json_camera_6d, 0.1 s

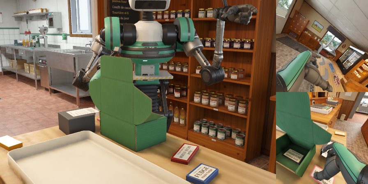R -133 23 1145, 39 92 -10, -70 22 -68, 50, tips 15 2 124, 15 91 125, 6 43 74, -10 40 66, -22 39 59. L 396 -305 1058, -43 42 -80, -88 2 48, 72, tips 15 12 123, 16 -105 124, 6 -44 74, -10 -40 66, -21 -39 60. Base. Camera 403, 0 -97 -22
{"right": {"position": [-0.133, 0.023, 1.145], "rotation": [0.601, -0.335, -0.725, -0.700, 0.217, -0.681], "gripper": 0.050, "thumb": [0.015, 0.002, 0.124], "index": [0.015, 0.091, 0.125], "middle": [0.006, 0.043, 0.074], "ring": [-0.010, 0.040, 0.066], "little": [-0.022, 0.039, 0.059]}, "left": {"position": [0.396, -0.305, 1.058], "rotation": [-0.216, -0.909, -0.357, -0.876, 0.019, 0.482], "gripper": 0.072, "thumb": [0.015, 0.012, 0.123], "index": [0.016, -0.105, 0.124], "middle": [0.006, -0.044, 0.074], "ring": [-0.010, -0.040, 0.066], "little": [-0.021, -0.039, 0.060]}, "base": [0.000, 0.000, 0.000]}

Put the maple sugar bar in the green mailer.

{"right": {"position": [-0.197, 0.029, 1.154], "rotation": [0.596, -0.330, -0.732, -0.706, 0.220, -0.673], "gripper": 0.050, "thumb": [0.015, 0.002, 0.124], "index": [0.015, 0.091, 0.125], "middle": [0.006, 0.043, 0.074], "ring": [-0.010, 0.040, 0.065], "little": [-0.021, 0.039, 0.059]}, "left": {"position": [0.395, -0.305, 1.058], "rotation": [-0.216, -0.908, -0.358, -0.877, 0.019, 0.481], "gripper": 0.072, "thumb": [0.015, 0.012, 0.123], "index": [0.016, -0.106, 0.124], "middle": [0.006, -0.044, 0.074], "ring": [-0.010, -0.040, 0.067], "little": [-0.021, -0.039, 0.060]}, "base": [0.000, 0.000, 0.000]}
